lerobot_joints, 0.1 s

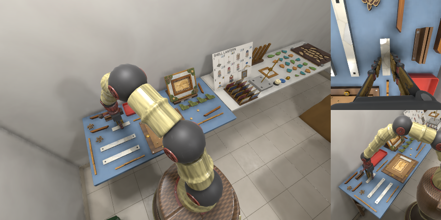R joints -15 31 31 81 0 36 109, 624 165 23, 0 0 -100, 100 -6 0, 27. Torso joints 268. Base. Camera 42 156 899, 50 -30 -81, -52 -86 0
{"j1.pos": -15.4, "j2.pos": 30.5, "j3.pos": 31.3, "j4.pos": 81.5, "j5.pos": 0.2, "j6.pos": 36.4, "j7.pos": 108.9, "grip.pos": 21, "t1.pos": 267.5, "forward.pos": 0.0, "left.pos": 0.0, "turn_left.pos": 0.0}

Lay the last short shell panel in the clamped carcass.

{"j1.pos": -15.4, "j2.pos": 30.2, "j3.pos": 31.1, "j4.pos": 81.6, "j5.pos": 0.1, "j6.pos": 36.8, "j7.pos": 108.9, "grip.pos": 0, "t1.pos": 267.5, "forward.pos": 0.0, "left.pos": 0.1, "turn_left.pos": 0.0}
